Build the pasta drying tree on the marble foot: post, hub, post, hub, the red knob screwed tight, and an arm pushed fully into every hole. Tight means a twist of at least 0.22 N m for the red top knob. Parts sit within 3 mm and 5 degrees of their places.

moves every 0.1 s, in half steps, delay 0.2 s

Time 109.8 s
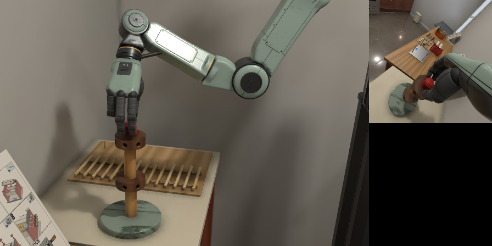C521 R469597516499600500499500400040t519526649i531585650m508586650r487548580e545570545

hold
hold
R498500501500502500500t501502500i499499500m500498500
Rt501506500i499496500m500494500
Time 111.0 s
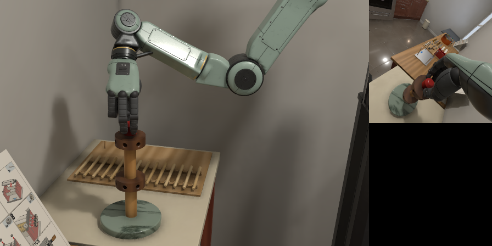C521 R469597516500600500501500400028t519532649i531580650m508579650r487548580e544569545

R502500500502574500500t501509498r500500496
R502500500500584500500t501510498i499496499m500495498r500500497
R500500500500586502500t501512497i499495499m500494498r500500497
R500500498500582502500r500501497
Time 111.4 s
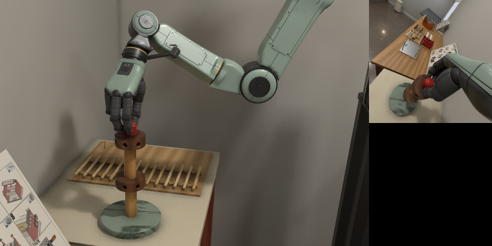C521 R469597516501600500449500414027t519533649i530580650m508578650r487548574e558576544

R500500498501578502500r500501497
R500500500502574500500r500501497
R498500500502572500500
R499500498502574500500t502512497r500501498
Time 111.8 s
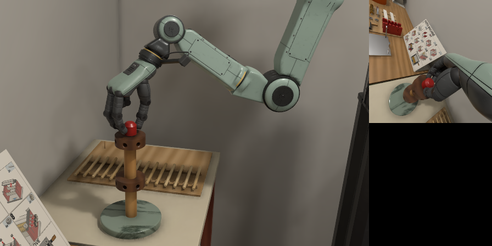C521 R470597516500600500412500452026t519533648i530579650m508578650r487549571e568579542

R498500500500574500500
R498500500500572500500t502513497r500502498
R498500500502574500500
R499500498502576500500
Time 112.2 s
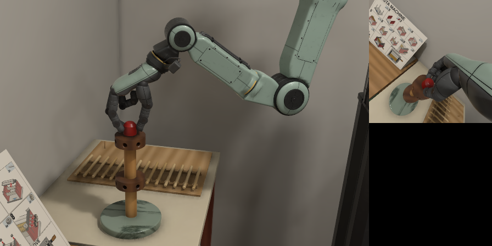C521 R470597516500600499400500506026t520533649i530579650m508577650r487551568e573580539

R498500500502580499500
R498500500502584499500
R498500500502578499500
R498500500500568498500
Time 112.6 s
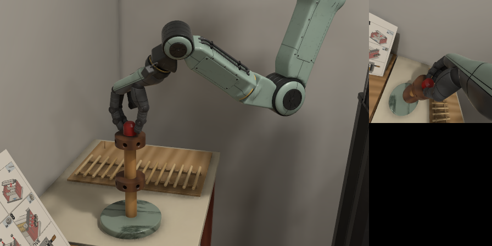C521 R470597516499600499426500567026t519533649i530579650m508577650r487552567e566578531

R498500500500546498500
R498500501500520498500
hold
hold
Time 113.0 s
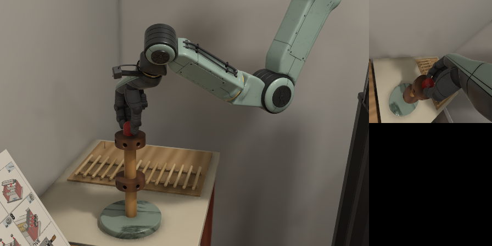C521 R470597516499600500453499588026t519533649i530579650m508577650r487552567e559574526

Rt502509498i500497499m500496499
R498500501500498498500t500503500i500499500m500499500
R498500501500496498500t500499500i500501500m500501500
R498500500500488498500
R500500500500466498500i500501500m500501500
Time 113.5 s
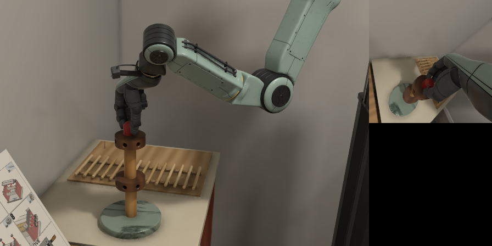C521 R469597516499600500453499588028t519531649i531579650m508577650r487552567e559574526

R500500500500444500500t500500499i500502500m500501500
R501502502500428500500t500497500i500504500m500503500
R501500502500420500500t500495500i500505500m500507500r500498504
R501500502498420500500r500498506
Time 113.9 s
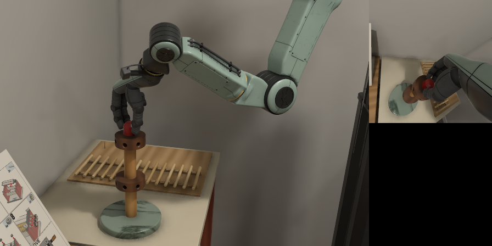C521 R469597516500600500433500574031t519530649i530580650m508579650r487552567e563576529

R500500500498424500500t501498500r500499506
R499502498498426501500t501500500r500499507
R500502498498426501500r500499506
R502500500500424502500t500501500r500499505
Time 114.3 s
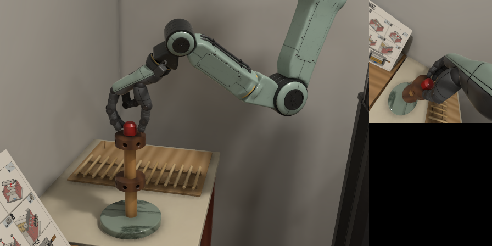C521 R469597516500600501403500525041t519526649i530585650m508586650r487550573e571580536

R501500502500424500500
R500500502498426500500
R498500500498426500500
R498500500498424500500
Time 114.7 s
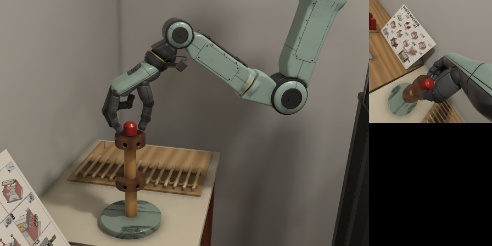C521 R470597516500600501407500462040t520526649i530585650m508586650r487549580e570580542

R500500500499420498500
R500498502499416498500
R500498502499412498500
R500498500499416498500
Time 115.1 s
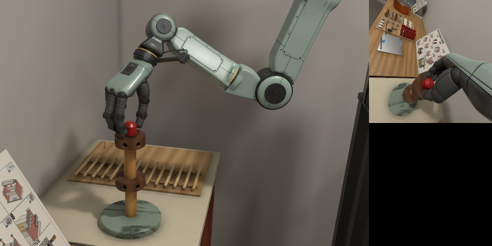C521 R469597516499600501444500417040t520527649i530585650m508586650r487549580e558576544

R500498500498428500500
R500498500500448500500
R502498500500474498500
hold
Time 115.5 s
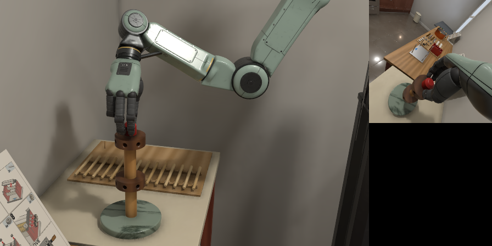C521 R469597516499600500498500400040t520527649i530585650m508586650r487549580e545569545

hold
hold
R498500500t500503500i500497500m500496500
Rt500505500i500496500m500494500
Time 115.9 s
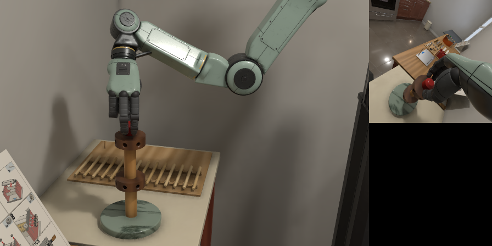C521 R470597516500600500505500400040t520527649i530585650m508586650r487549580e543569545

Rt500505500i500496500m500494500
R502502500500502500500t500504500i500496500m500494500
Rt500504500i500496500m500494500
R500500500500502500500t500499500i500495500m500499499
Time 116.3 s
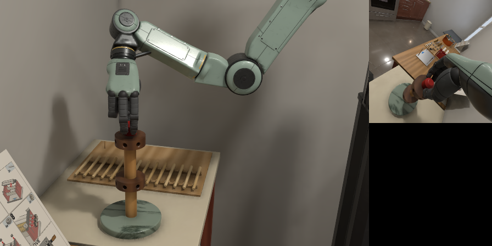C521 R469597516500600500505500400030t520531649i530581650m508580650r487549580e543569545

R500500500500506500500t500503499i500499499m500497498
R500500500500512500500t501508498i500498499m500495498r500500497
R500500502500536500500t501510498r500500496
R500500500500564500500
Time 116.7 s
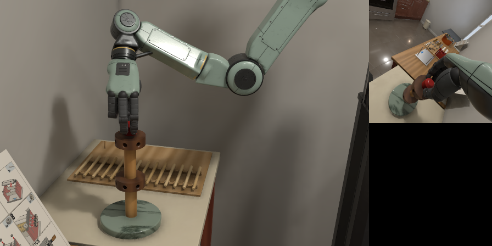C521 R469597516500600500501500400028t519532649i531579650m508578650r487549580e545570545

R502500499500580500500t501509498i499496499m500495498r500500497
R502500499500586502500t501510498i499495499m500494498r500500497
R502500499500584502500t502512498r500500497
R500500498500580500500t502512497i499495499m500493498r500500497
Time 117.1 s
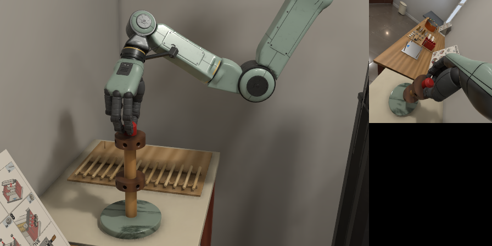C521 R469597516500600500453500412027t519533648i531579650m508578650r487549575e559576544

R500502498502576500500r500501497
R500502498502574500500r500501497
R500500498501574502500r500501497
R500500498501574502500
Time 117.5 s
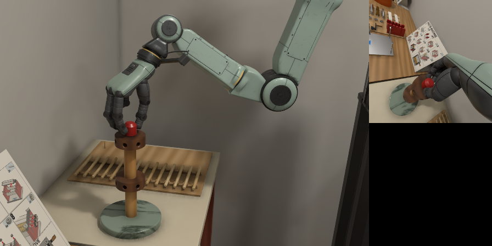C521 R469597516500600500411500454026t519533648i531579650m508577650r487549571e570580541

R500502498500572500500r499501498
R499502498500572500500
R499500498502574499500
R499500498502576499500
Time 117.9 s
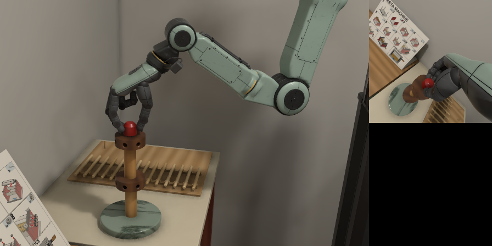C521 R470597516500600499400500508026t519533648i531579650m508577650r486551568e573580538

R499502498502578499500
R499500498502580499500
R499500498502578499500
R499500498500570498500
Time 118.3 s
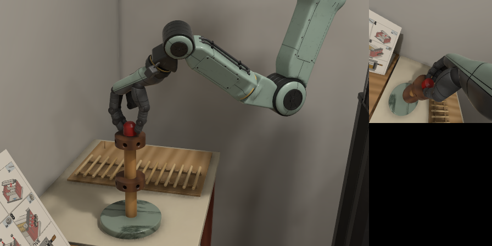C521 R470597516499600500417500555026t519532648i531578650m508577650r486551567e568578533

R498500500500542498500
R498500500502514499500
Rt504513497m499494498r500501500
R498500500500500500500
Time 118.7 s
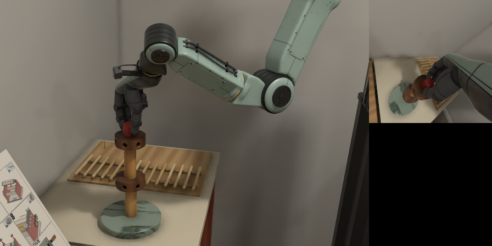C521 R470597516499600500451500587026t519532648i531578650m508577650r486551567e559574526

R498500500
Rt502511498i500497499m500496498
Rt501504499i500499499m500498499
Rt500499500i500501500m500501500
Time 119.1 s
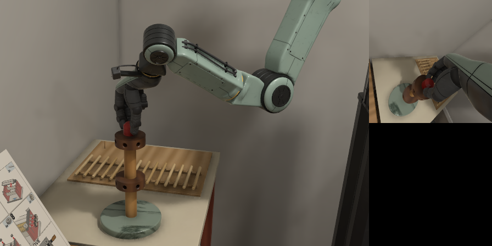C521 R470597516499600500452499588027t519532648i531579649m508577650r486552567e559574526

R498500500500496498500
R498500500500490498500t500499500i500501500m500501500
R500500500500470500500i500501500m500501500
R500500500500448500500t500498500i500503500m500503500
R502500500498430500500t500495500i500505500m500507500r500499503
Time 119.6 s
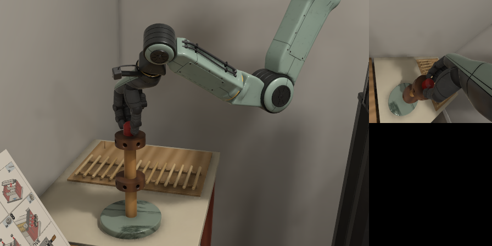C521 R469597516500600500447500585030t519530649i531580650m508579650r486552567e559574526

R502500500498420500500t501494500r500499506
R501500502500420502500t501498500r500499506
R500500502500424502500r500499506
R500502500498426501500r501499505
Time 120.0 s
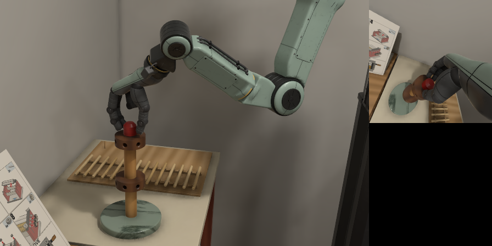C521 R469597516500600501408500539041t520525649i531585650m508586650r486551573e570579535

R500502500498426501500t500501500i500501500r501498505
R500500500498426500500
R500498500498426500500
R500500500498426501500
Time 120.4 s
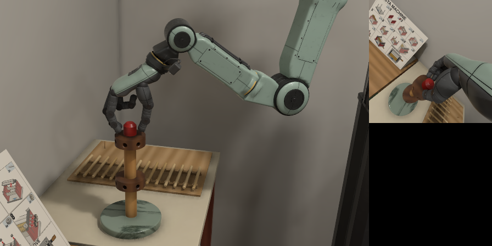C521 R469597516500600501401500484040t520526649i531586650m508586650r487548579e573580540

R500500500498426500500
R500500500500422500500
R500500502500418500500
R500500502499416498500
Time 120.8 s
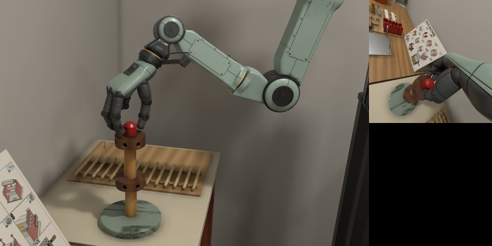C521 R469597516500600501421500439040t520526649i531586650m508586650r487548579e568579542

R500498502499412498500
R500498500499414498500
R500498500499426498500
R500498500499448498500
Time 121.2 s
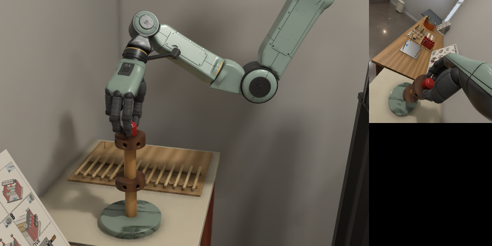C521 R469597516499600501481500402040t520526649i531586650m508586650r487548579e550572545

R500498500500474500500
hold
hold
hold
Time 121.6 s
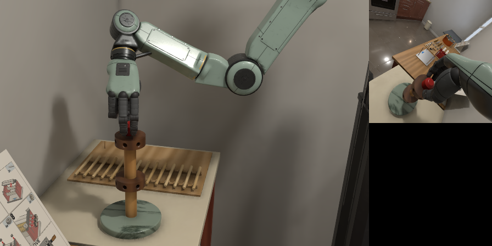C521 R469597516499600500505500400040t520526649i531586650m508586650r487548579e544569545

Rt500503500i500498500m501496499
R500500498t500505500i500496500m501494499
R500500498500502498500m500495500
Rt499504500i500496500m500496500
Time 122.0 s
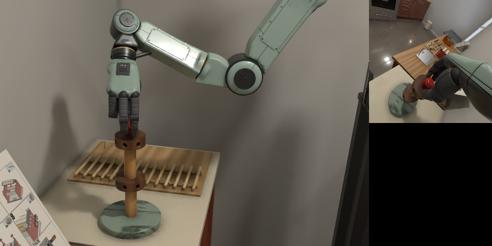C521 R469597516499600500505500400035t520529649i531584650m508582650r487548579e544569545

R502500500500502500500t499504500i500496500m500496500
Rt500499500i500496500m500495500
R502500500500506500500i500496500m500501500
R502500500500514500500t500502499i500501500m500499499
